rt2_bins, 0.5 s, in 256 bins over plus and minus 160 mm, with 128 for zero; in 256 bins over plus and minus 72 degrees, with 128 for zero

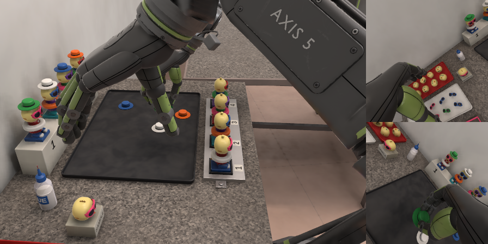R 502 -59 131, 0 0 -100, 93 37 0, 18, tips 16 30 124, 24 63 125, 6 62 125, -10 41 58, -21 41 52. L 498 309 301, 0 0 -100, -100 0 0, 96, tips 15 12 123, 21 -106 124, 4 -106 125, -13 -107 122, -28 -104 102. Base. Camera 398 653 530, 7 -84 -54, -100 -8 0

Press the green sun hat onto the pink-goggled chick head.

0 59 172 135 128 128 137 247 128 128 128 128 128 128 128 128 128 127 129 127 128 129 127 128 128 128 128 128 128 0 128 128 128 128 128 128 128 128 128 128 128 128 128 128 128 128 128 128
